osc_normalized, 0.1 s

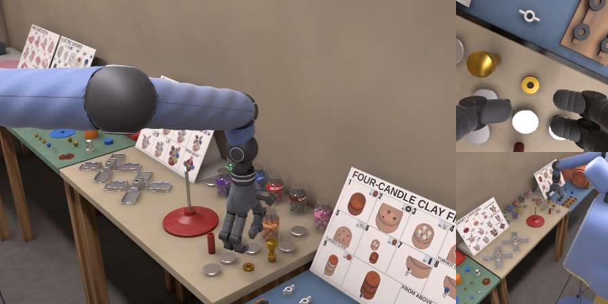R 709 -564 82, 0 -1 -100, -92 -39 0, 40, tips 0 -32 159, 15 30 160, -15 30 160. Base. Camera -6 -1582 899, 50 76 -41, 82 -57 -5

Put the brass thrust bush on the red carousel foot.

[0.004, -0.001, -0.060, 0.001, 0.000, 0.007, 0.47, 0.000, 0.000, 0.000, 0.000, 0.000, 0.000, 0.000, 0.000, 0.000, 0.000, 0.000, 0.000]
